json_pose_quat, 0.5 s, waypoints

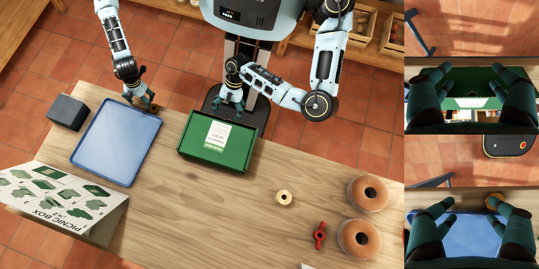R 353 -332 907, 5 0 -100, 0 100 0, 57, tips 18 -37 131, 19 37 131, -19 37 131, -19 -37 131. L 294 21 914, 43 1 -90, 0 100 1, 69, tips 18 43 131, 19 -42 131, -19 -43 131, -19 43 131. Base. Camera 762 126 1960, -31 -15 -94, -35 94 -3
{"right": {"position": [0.353, -0.332, 0.907], "rotation": [0.026, 0.001, 1.000, 0.000], "gripper": 0.057, "thumb": [0.018, -0.037, 0.131], "index": [0.019, 0.037, 0.131], "middle": [-0.019, 0.037, 0.131], "ring": [-0.019, -0.037, 0.131]}, "left": {"position": [0.294, 0.021, 0.914], "rotation": [0.220, 0.002, 0.976, 0.006], "gripper": 0.069, "thumb": [0.018, 0.043, 0.131], "index": [0.019, -0.042, 0.131], "middle": [-0.019, -0.043, 0.131], "ring": [-0.019, 0.043, 0.131]}, "base": [0.000, 0.000, 0.000]}

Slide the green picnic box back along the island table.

{"right": {"position": [0.355, -0.280, 0.909], "rotation": [0.004, 0.002, 1.000, 0.000], "gripper": 0.058}, "left": {"position": [0.356, 0.021, 0.903], "rotation": [0.208, -0.036, 0.977, 0.006], "ring": [-0.019, 0.042, 0.132]}, "base": [0.000, 0.001, 0.000]}
